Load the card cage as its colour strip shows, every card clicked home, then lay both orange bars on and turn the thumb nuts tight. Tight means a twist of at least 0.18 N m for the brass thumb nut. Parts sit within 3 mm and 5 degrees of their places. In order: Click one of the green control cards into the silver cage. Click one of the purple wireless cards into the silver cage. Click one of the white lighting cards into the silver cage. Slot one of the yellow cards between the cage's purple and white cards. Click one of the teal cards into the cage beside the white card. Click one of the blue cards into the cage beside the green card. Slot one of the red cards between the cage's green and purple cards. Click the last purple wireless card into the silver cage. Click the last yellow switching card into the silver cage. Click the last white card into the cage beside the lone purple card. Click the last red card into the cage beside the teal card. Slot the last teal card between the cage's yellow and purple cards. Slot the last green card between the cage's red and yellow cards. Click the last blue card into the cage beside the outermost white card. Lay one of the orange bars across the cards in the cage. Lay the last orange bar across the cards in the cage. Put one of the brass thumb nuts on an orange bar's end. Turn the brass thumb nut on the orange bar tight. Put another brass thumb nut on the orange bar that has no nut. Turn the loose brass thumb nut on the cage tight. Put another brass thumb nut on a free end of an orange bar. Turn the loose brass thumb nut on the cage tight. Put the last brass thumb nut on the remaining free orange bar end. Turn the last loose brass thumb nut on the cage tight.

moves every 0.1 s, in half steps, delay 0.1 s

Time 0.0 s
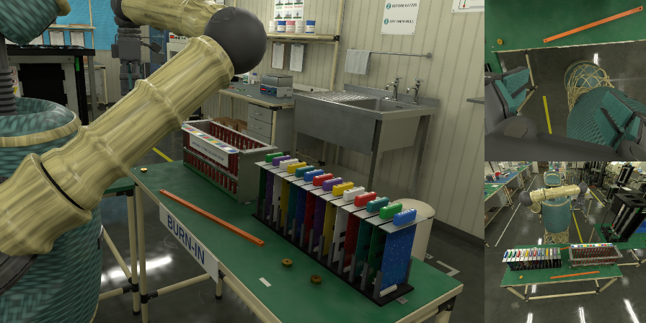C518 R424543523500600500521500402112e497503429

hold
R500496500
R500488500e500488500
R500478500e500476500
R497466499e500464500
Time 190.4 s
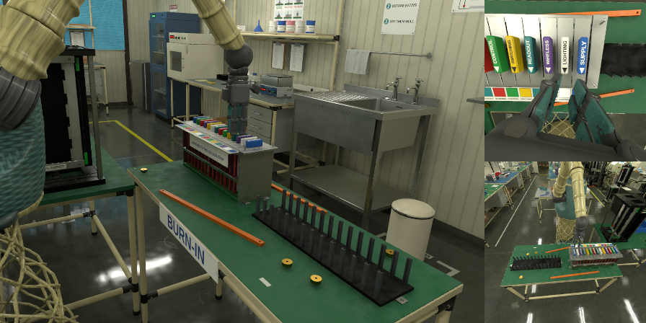C518 R495575553500600499524499403033e432429498

R369510489501558502500e401474516
R373526490501558502500e431482506
R380544491499556503500e465494503
R396568494499554503500e495510515
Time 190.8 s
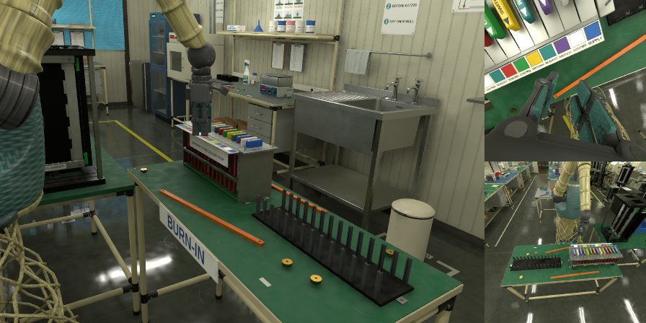C518 R467576551500600499482499402035e411423502

R419584496501548502500e523522525
R440596496501540502500e547536537
R458602497501534502500e561550545
R472606500501530502500e558562554
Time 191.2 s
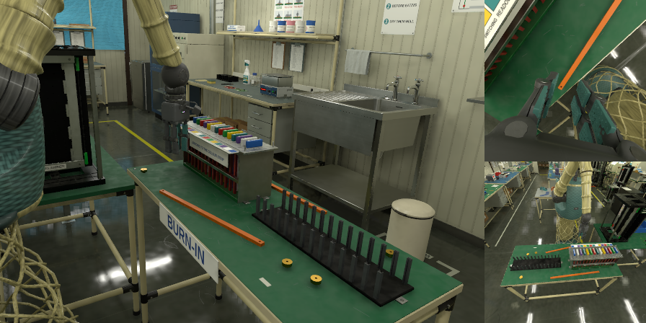C518 R450591549500600499451499413035e413428508

R480604499500524500500e544570562
R489596500500518500500e534568560
R494582500500514500500e529562551
R498556501502510499500
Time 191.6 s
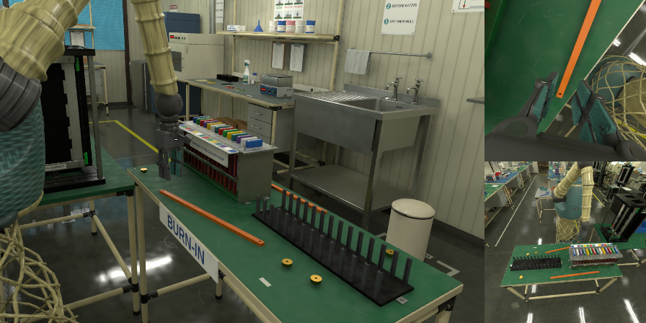C518 R444615549499600498433498425035e423442521

R500532500502506499500
R499514498
R499508498
hold
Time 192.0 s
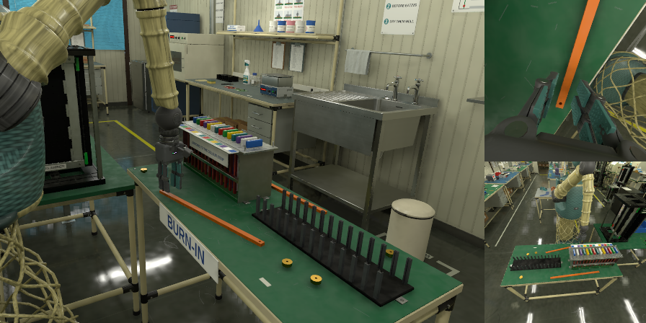C518 R443624549499600499430499429035e426449526

hold
hold
hold
R520500479
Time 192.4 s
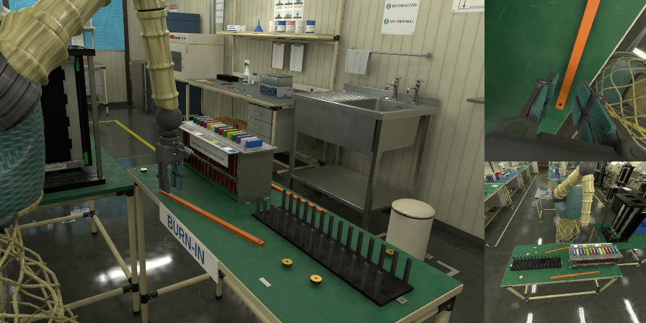C518 R444625549500600499430499429035e427449526

R545502456
R570502432
R585502417
R589504409
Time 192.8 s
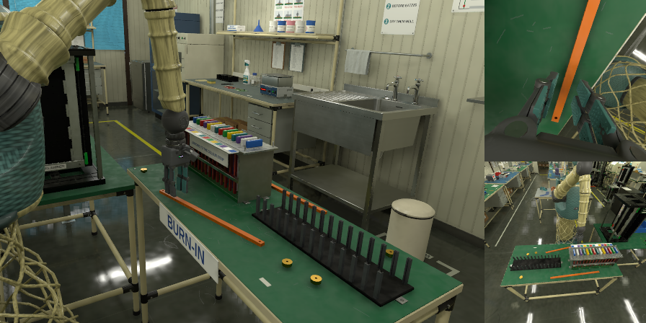C518 R452625540499600499430499429035e436449521

R585504410
R575502423
R562502439
R541500458
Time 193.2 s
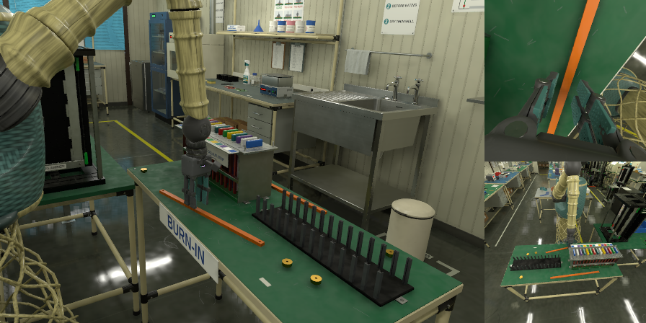C518 R468626524499600499430499429035e454449507

R523500476
R511500489
R505500496
R502498499499500498500
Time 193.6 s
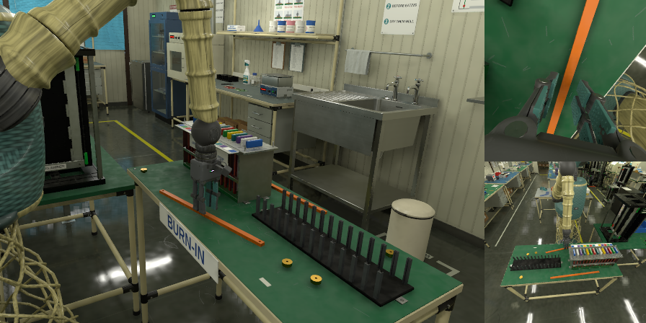C518 R476626515499600499430499429035e459449502

hold
hold
hold
R500514500
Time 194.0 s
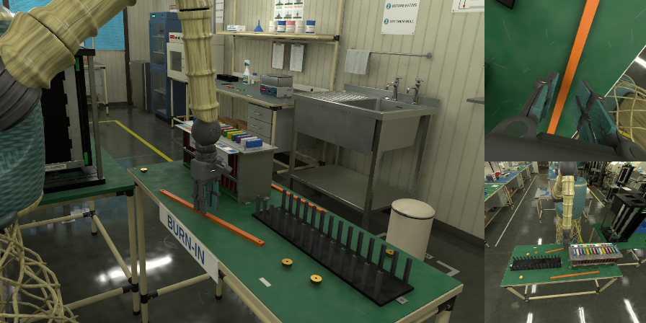C518 R477626515500600499430499429035e458449502

R498526501
R498530501
R498524501
R498514501
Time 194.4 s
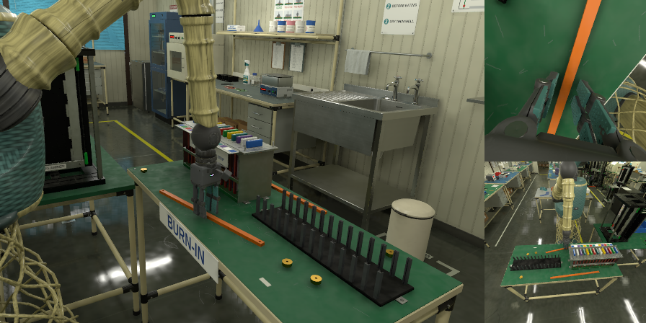C518 R476629515500600499430499429035e461453504

R498504501500500500465
hold
hold
hold
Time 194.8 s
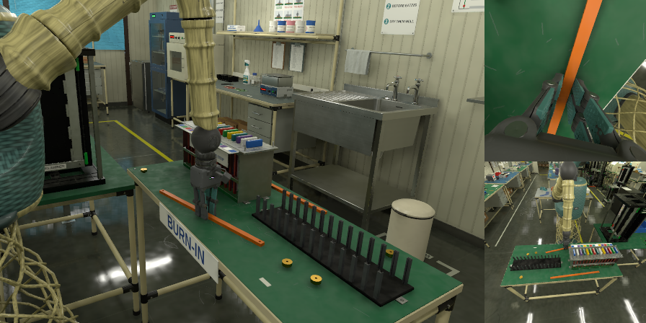C518 R476631515499600499430499429016e461454505

R500500500
R500486500
R500464500
R498436501
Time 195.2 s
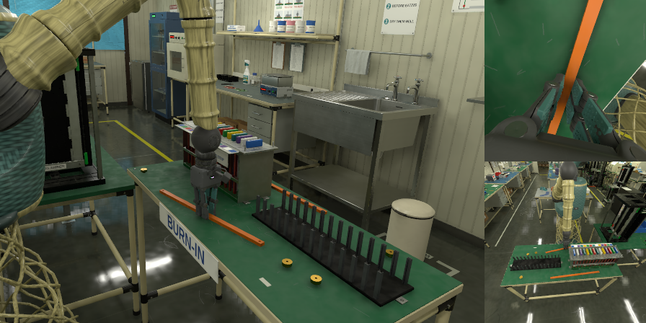C518 R476631515500600499430499429016e461453504

R499416503500502500500
R498396507498504501500e438420458
R498380512498506501500e424412450
R497374520500508500500e414416452
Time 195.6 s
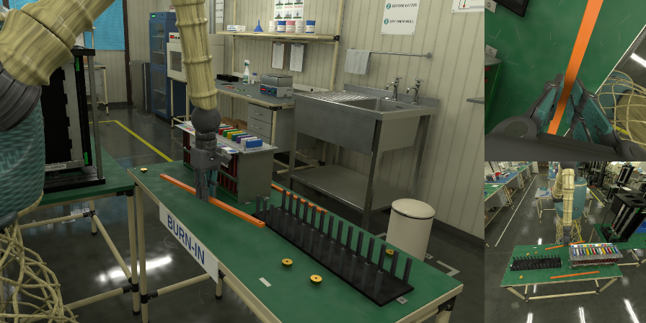C518 R476614516500600499429499430016e451439497

R498374533500508500500e410424458
R498380550500508500500e411438471
R498390565500508500500e416454484
R497406585500508500500e429474505
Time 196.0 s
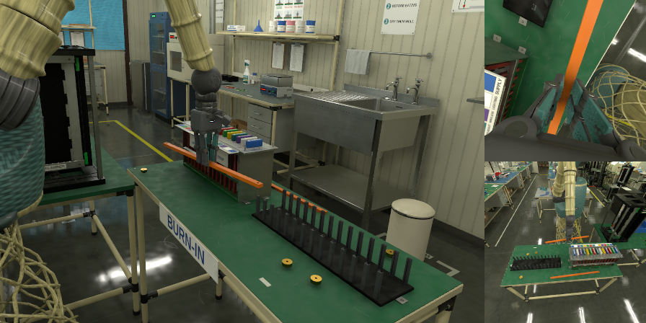C518 R476587523500600499424499434016e432423489

R497424602500506500500e443492525
R498452615500506500500e460510546
R497474624501506502500e476526559
R498490630501506502500e484536569
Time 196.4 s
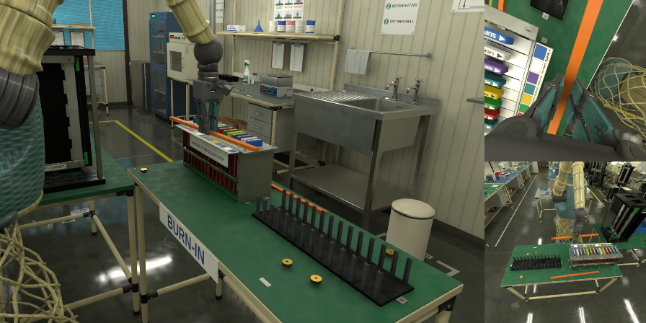C518 R476571544500600498421499439016e419420494

R498498630502506499500e494542567
R497504624502506499500e517542554
R498508615502506499500e535540540
R499512595e538538530
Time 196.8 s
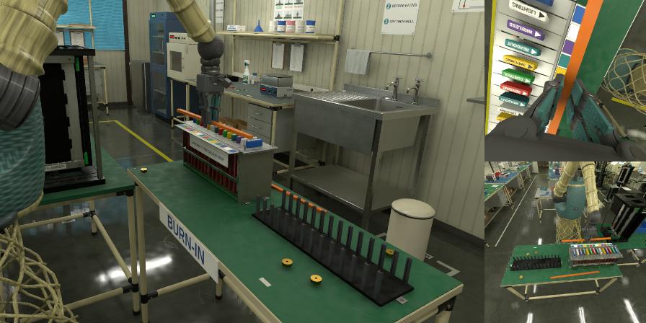C518 R475570571500600497418498443016e417429508

R501516573502504499500e524534529
R500514543e513524523
R499514520e506514515
R500510504e504506505
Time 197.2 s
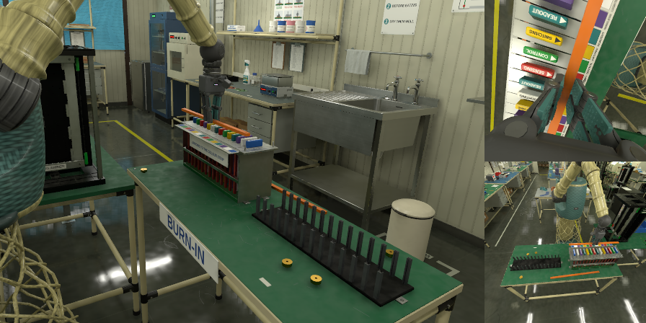C518 R475574588500600497416498445016e422436515

R500504500e503502501
hold
hold
R497506499503502501500
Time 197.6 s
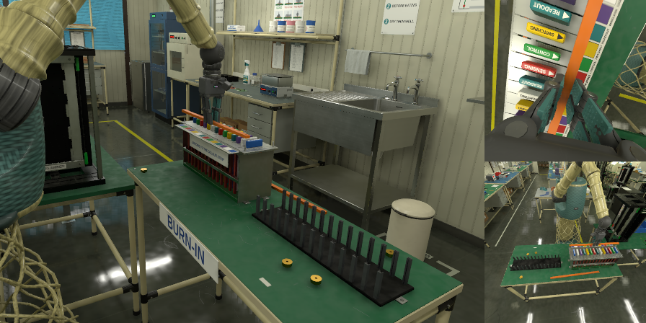C518 R475575588500600498416499445016e423437515

R497514499
R499518498
R500516500
R500514500
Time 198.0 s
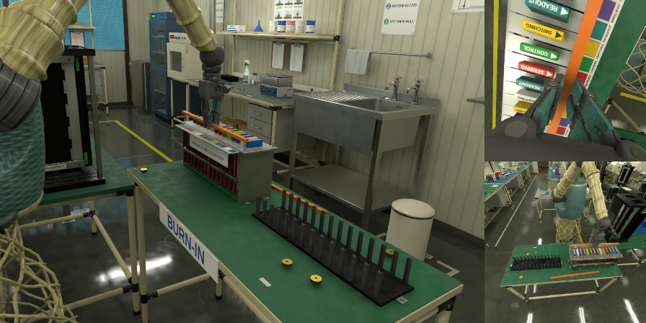C518 R475578588499600499416499446016e424438516

R499514498
R499514498
R500516500
R499518503
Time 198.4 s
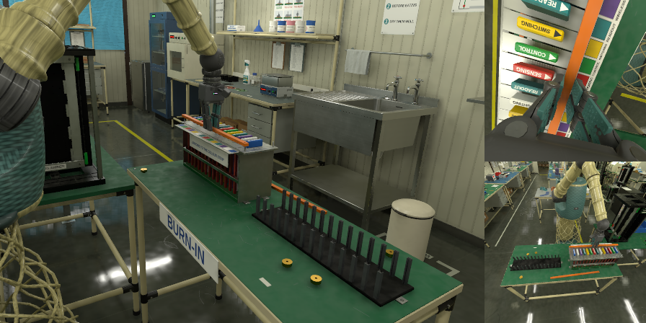C518 R475581588500600499416499446016e424440517

R499522503
R499510503
hold
hold
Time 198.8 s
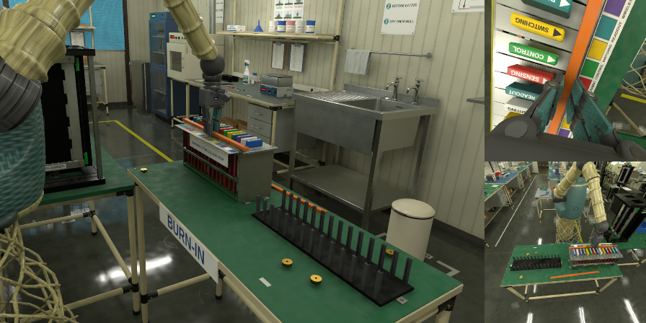C518 R475585588500600499416499446016e426441519

hold
R500504500
R499506498
R499504498
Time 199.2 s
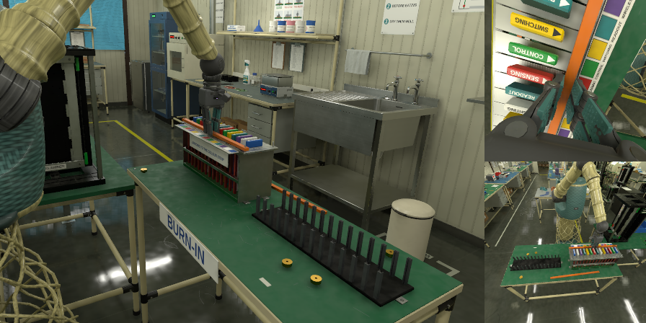C518 R475585588500600499416499446016e426441519

R500502500500500500510
R500500500500500500504
R500500500
hold
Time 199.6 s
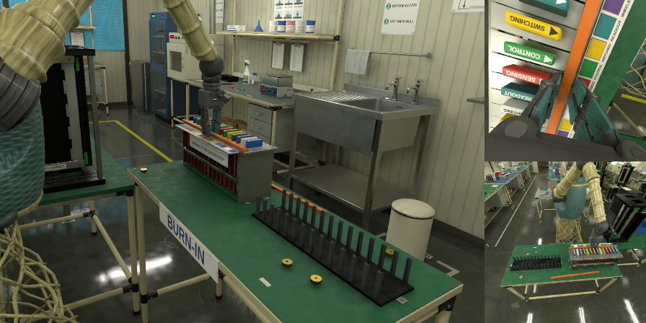C518 R475586587500600499416499446023e426442519

R500498500
R499478498
R501458497500498500500
R509454494500488500500
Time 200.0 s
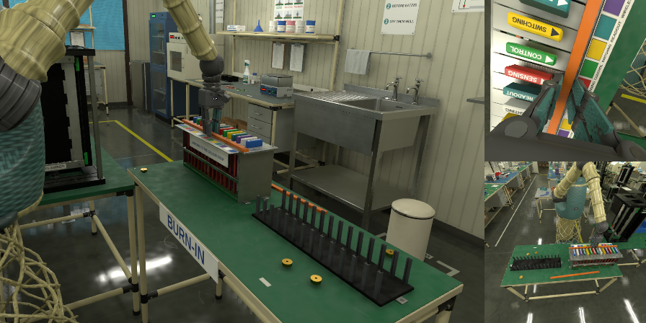C518 R475584587500600499416499446020e425441518

R521460487500474500500
R545472473498452501500
R573480461500434500514
R590488449500422500500e602500427
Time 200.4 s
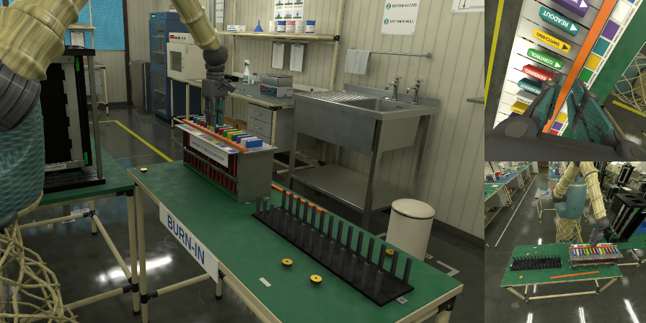C518 R480576585500600498428499430020e430437511

R594492444499418498500e607508421
R596494445499416498500e603516418
R597494447499416498500e601524417
R598496444497418499500
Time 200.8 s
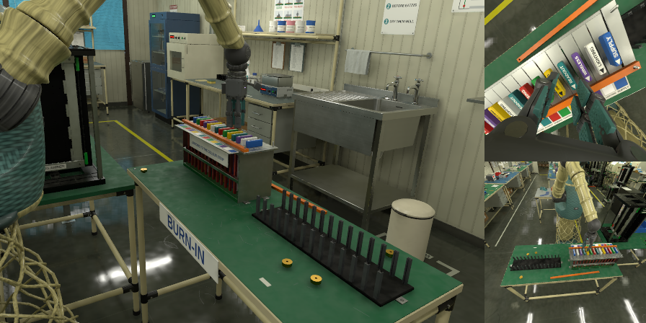C518 R497574575500600499473499404034e452438495

R599500441498418501500
R600500443500416500500
R598504444499416498500
R596510445499416498500e579554422
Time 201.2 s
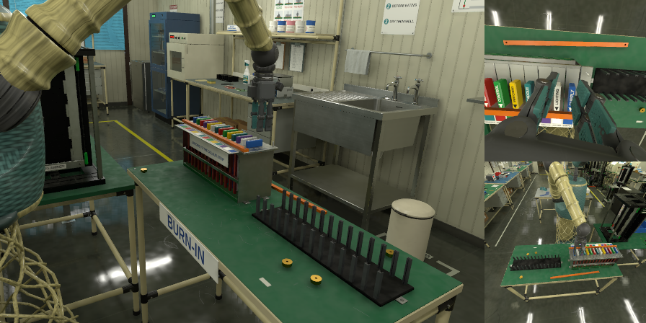C518 R521573561500600499542499409034e472446476

R592518449500418500500e576562425
R590530449500418500500e567566435
R588540450499416498500e562572443
R580554453499416498500
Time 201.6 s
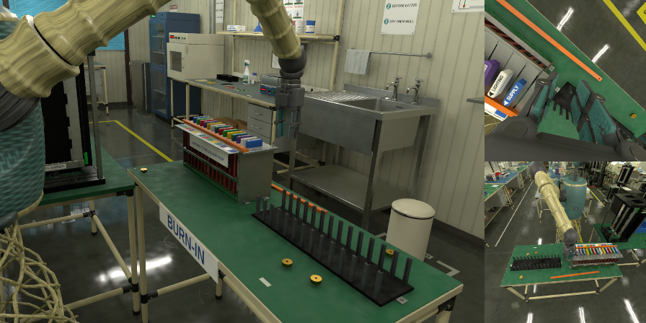C518 R542577550500600499587500451034e488459460

R574568458499416498500
R561584465500422500500
R551596471500428500500
R538604481499438498500e536584494
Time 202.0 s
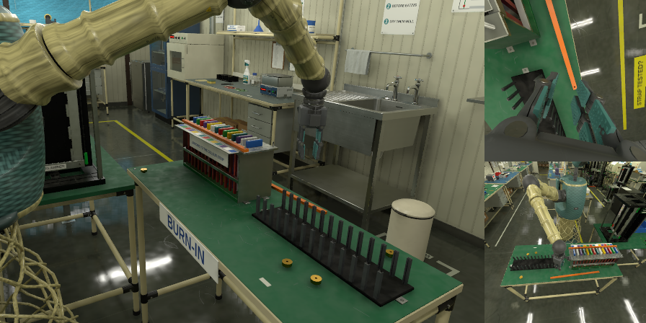C518 R558592540500600499599501510034e500476452

R525606488499448498500
R511602496500458500500
R504588500502468499500
R498564501502480499500
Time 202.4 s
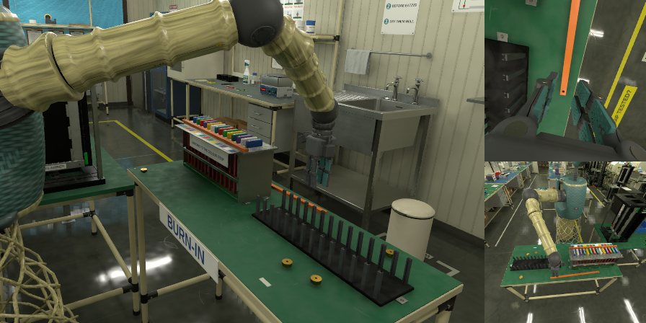C518 R564612537499600498589501545034e506493453

R498536501501488497500
R496516501499494498500
R497506503
R499502503500500500500
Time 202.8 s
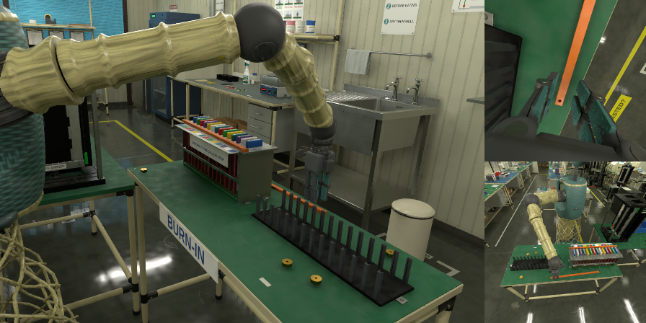C518 R565624536500600499582501558034e508499455

hold
hold
hold
hold
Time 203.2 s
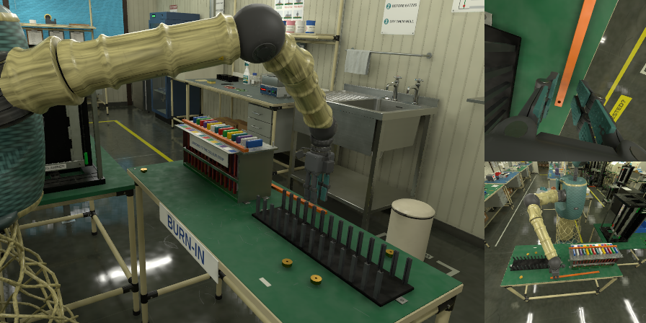C518 R565625537500600499582501558034e508500455

hold
R498498501
R496498501
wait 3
R485500521
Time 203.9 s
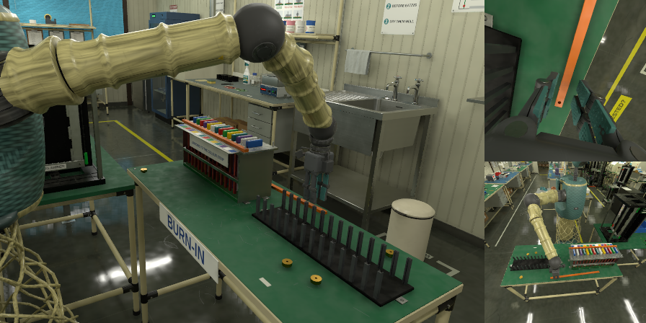C518 R564625537500600499582501558034e508499455

R468502545e495502526
R449502567500498500500
R442502577
R445502573
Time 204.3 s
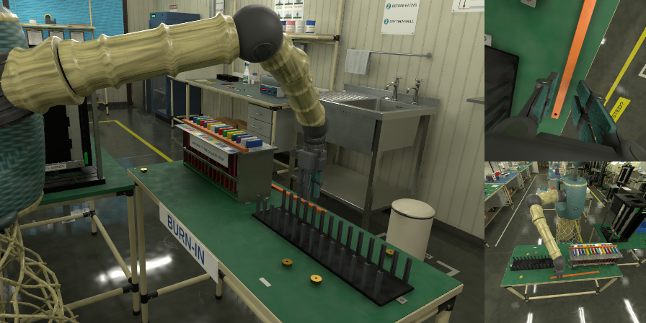C518 R558625545499600499581501558034e507499460

R454504559
R471502540
R482500524
R492500512
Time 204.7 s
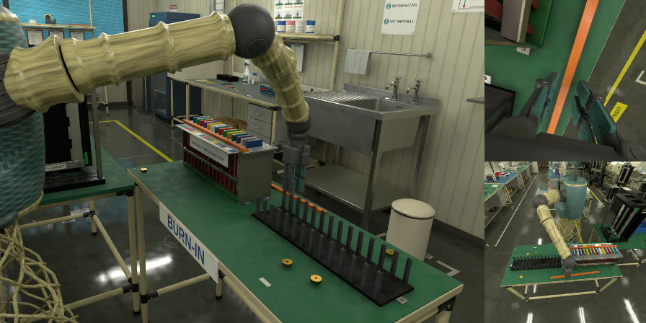C518 R549626558500600499581501558034e504498471

R494500507
hold
hold
hold
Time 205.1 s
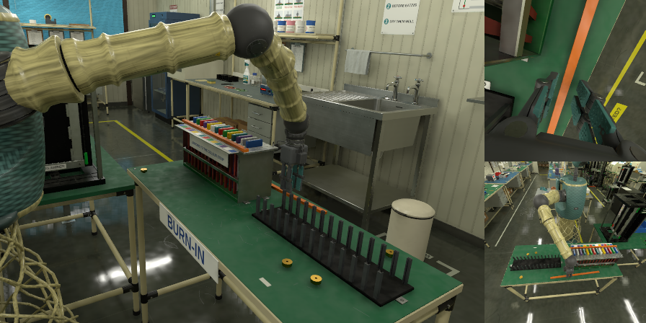C518 R547626560500600499581501558034e503498472

R500510500e503510497
R500522500e505520502
R500528500e503520503
R500524500
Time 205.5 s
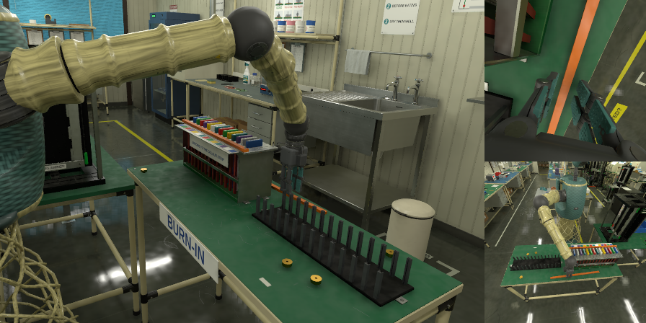C518 R548628560499600499581501558034e504501472

R498514501
R498502501500498500466
hold
hold
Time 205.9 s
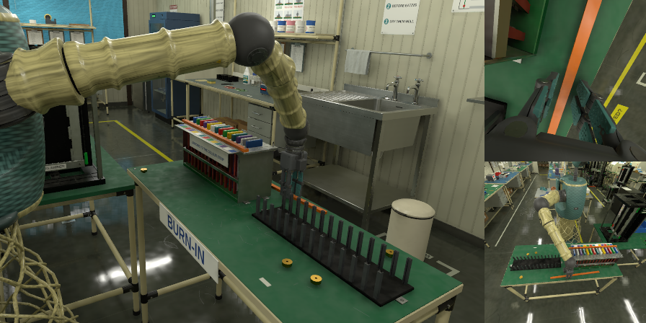C518 R548632560499600499581501559033e504503473

R500500500
R500496500
R500480500
R498456501
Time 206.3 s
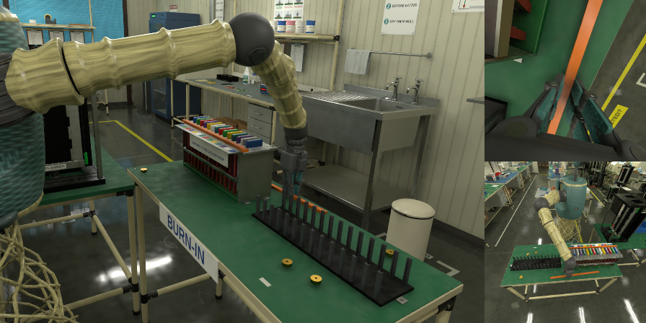C518 R548632560499600499581501559016e504503473

R496426501
R496404501500502500500
R493382503e489436472
R490370506e486432469
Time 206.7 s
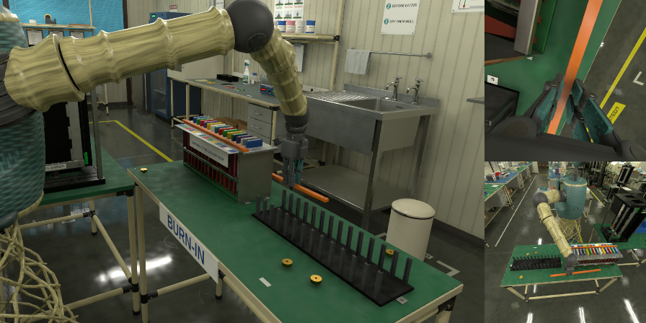C518 R548618560500600499581501559016e502494470

R483364511501502502500e481430473
R474364517501504502500e476430482
R461374526e471434492
R445382539500502500500e467436504
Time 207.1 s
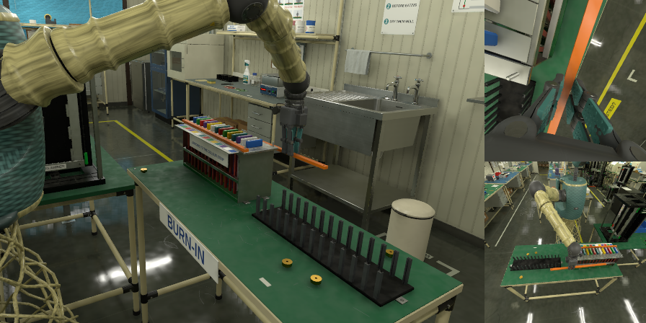C518 R544590562500600499582501557016e498478465

R424412554500502500500e466446522
R408442566501502502500e466460539
R400476574501502502500e469474551
R400496574501502502500e471484557
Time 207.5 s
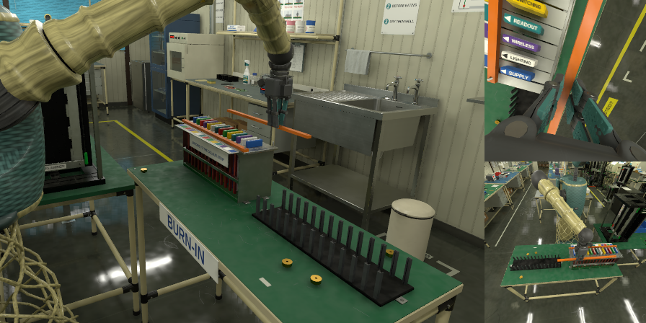C518 R529571573500600499583501556016e491466469

R413510562501502502500e476494553
R435516547e482500542
R462518528e491504525
R484514513e500506511
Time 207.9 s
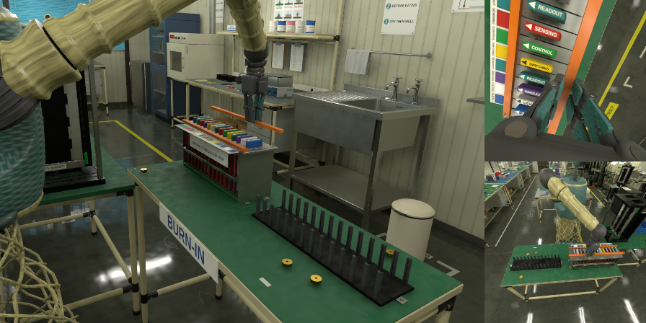C518 R511572586500600498584501555016e485464481

R494510502
R498504501
hold
hold
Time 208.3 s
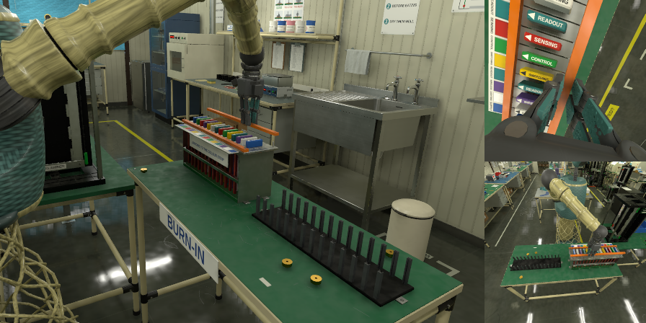C518 R509575588500600498584501555016e485465482

hold
hold
hold
R494506502
R493516505
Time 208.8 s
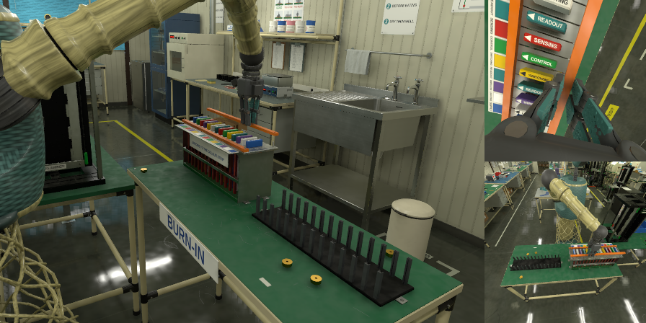C518 R509575588500600498584501555016e485465483

R495520504
R498516501
R499514498
R500514500
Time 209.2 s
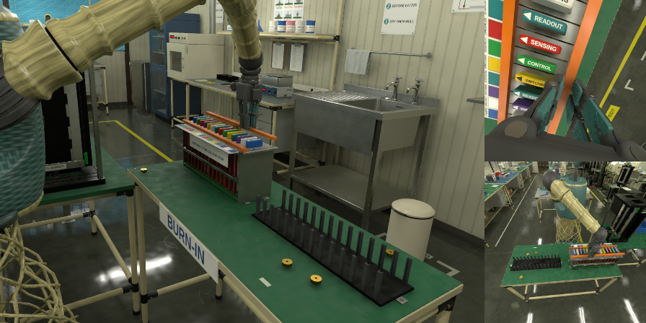C518 R508579588500600498584501555016e485466484

R498514501
R498516501
R498518501
R498516501
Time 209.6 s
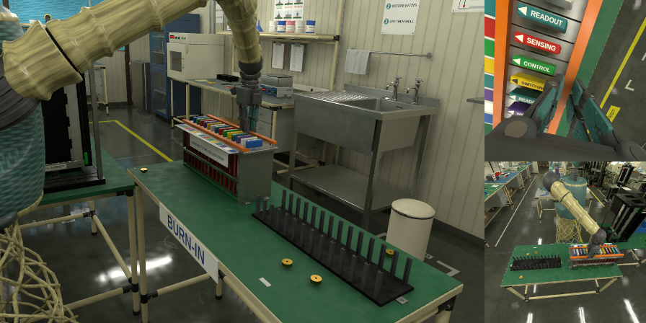C518 R508583588500600498584501555016e485468485

R498510501
hold
hold
R498502501
R499506503
